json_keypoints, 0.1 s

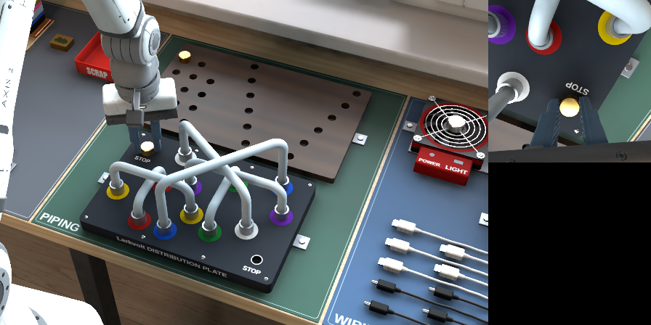R 533 -10 29, 0 0 -100, -41 91 0, 21. Camera -251 -409 939, 64 19 -74, 27 -96 -1
{"arm": {"points": [532.6, -10.2, 149.1, 541.1, -29.1, 29.1, 524.2, 8.5, 29.1]}}

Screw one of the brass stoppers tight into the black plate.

{"arm": {"points": [532.0, -9.6, 150.8, 543.3, -35.5, 30.8, 520.7, 16.0, 30.8]}}
